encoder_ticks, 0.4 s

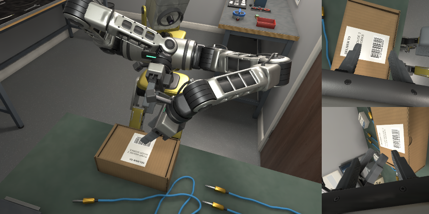R joints 135 -1 -99 113 -106 89 26, 403 63 1041, 85 -3 -52, -52 1 -85, 60. L joints 119 41 -106 89 -43 69 -49, 470 87 1006, -1 -57 -82, -100 3 0, 53. Torso joints 289. Base. Camera 874 210 1495, -72 -16 -68, -26 96 4
3581,2042,918,3335,844,3057,2342,60,3401,2510,838,3066,1562,2833,1488,53,289,0,0,2048

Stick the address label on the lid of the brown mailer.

3581,2041,918,3335,844,3057,2342,60,3431,2550,861,3017,1580,2932,1457,60,289,0,0,2048
